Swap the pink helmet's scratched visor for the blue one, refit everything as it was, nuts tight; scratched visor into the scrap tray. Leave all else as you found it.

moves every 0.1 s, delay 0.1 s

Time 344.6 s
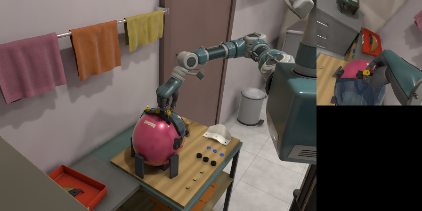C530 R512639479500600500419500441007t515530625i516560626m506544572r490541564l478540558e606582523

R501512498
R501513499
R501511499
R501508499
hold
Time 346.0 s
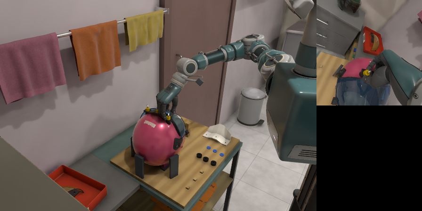C530 R512646479500600500419500441009t515529625i516561626m506544573r490541564l478540558e605583523

Rt500495500i499506500m500500501r500500501
Rt500498500l500500501
Rt500501500
Rm500500501r500499501
Rl501499501
hold
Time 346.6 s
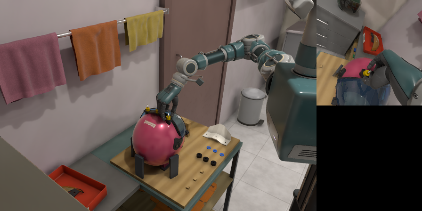C530 R512646479500600500419500441015t515526625i515568626m506544574r490540566l478539559e605583523

R501495499
R501489499
R501479498
R501469498
R501466498
R501473498
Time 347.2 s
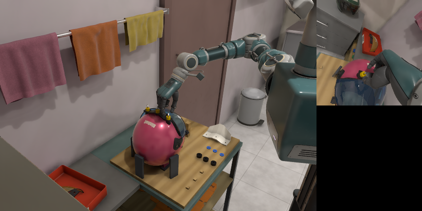C530 R512638479500600500419500441015t515526625i515568626m506544574r490540566l479539560e606582523

R501484498
R500493499
hold
hold
hold
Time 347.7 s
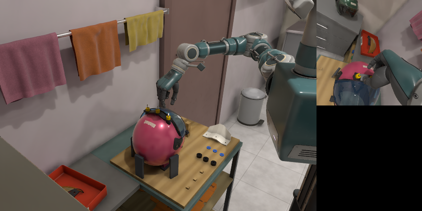C530 R512631479500600500419500441015t515526625i515568626m506544574r490540566l479539560e606581523

Rt500499500i500502500
Rt500491501i500511501m499500511
Rt500477502i504524502m498510532
Rt500468499i507532499m498538546
Rt500472497i506524497m499558536
Ri505513497m502545516
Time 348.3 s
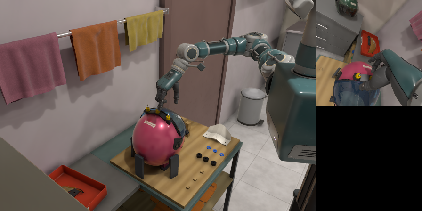C530 R512631479500600500419500441068t515499626i520598627m504567618r490540566l479539560e606581523

Rm502526502
Rm502511499
hold
Rm500502500
R505499501501500500500
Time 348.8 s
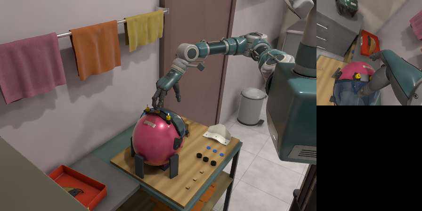C530 R512631479500600500419500441096t515488623i523605624m507606625r490540566l479539560e606581523

R510499505502499499500
R521498512503498498500
R532498520504496496500
R540497527505495495500e535483494
R544498530506494494500e536484491
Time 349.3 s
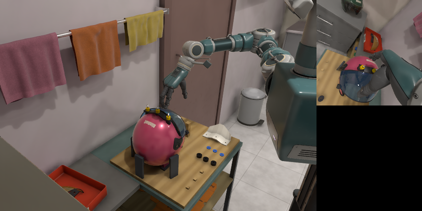C530 R522630486504600505422506438096t515488623i523605624m506606625r490540566l479539560e614577522

R544500530507494494500e536482489
R545505530507494493500
R543510530507495493500
R542515530507495493500
R539522528507496493500
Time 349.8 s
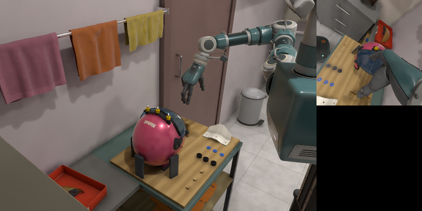C530 R545632503514598517430522432096t515488623i523605624m506606625r490540566l479539560e631568516

R537529527507496493500
R533535525507497493500
R530538523507498493500
R528541521506498494500
R527542521506498494500
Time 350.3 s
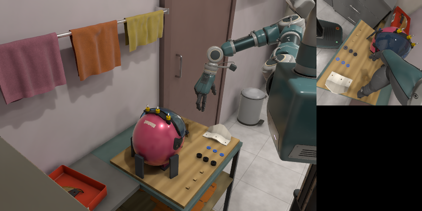C530 R563649517524593529437537432096t515488623i523605624m506606625r490540566l479539560e637562512

R527543520506498494500
R527543520507499494500e493505505
R526543519506498495500
R523543517506498495500
R519542514505499496500
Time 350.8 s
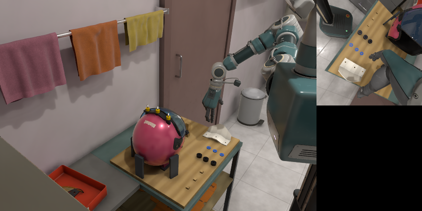C530 R577671528532586538444550434096t515488623i523605624m506606625r490540566l479539560e634563514

R513541510503499497500
R508539505502499498500
R504537502
R502531500
R501522499
